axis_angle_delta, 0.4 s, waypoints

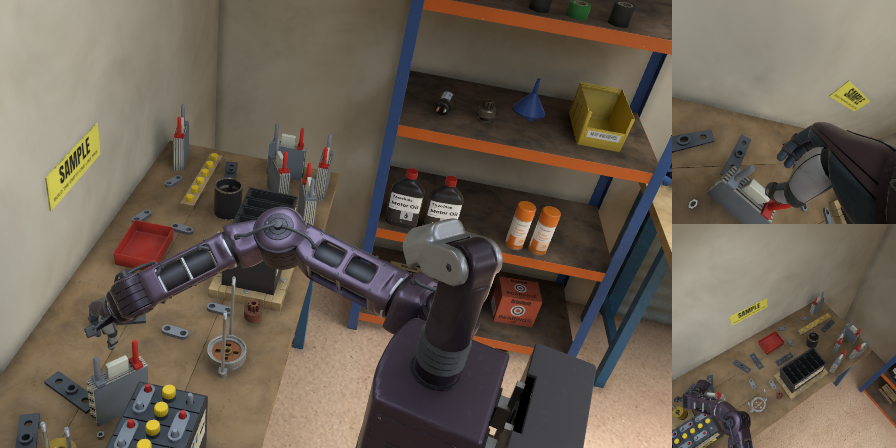R 653 -59 1008, 0 0 -100, 91 -41 0, 28, tips 12 19 105, 18 60 105, 3 59 105, -10 60 102, -23 62 92. Base. Camera 7 662 2011, 25 -76 -59, -91 -40 13

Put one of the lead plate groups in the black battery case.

position: -0.1 -1.5 -2.1; rotation: 0.08 0.07 -0.99 0.5; thumb: 0.0 0.0 0.0; index: 0.0 0.0 0.0; ring: 0.0 0.0 0.0; little: 0.0 0.0 0.0
base: 0.0 0.0 0.0
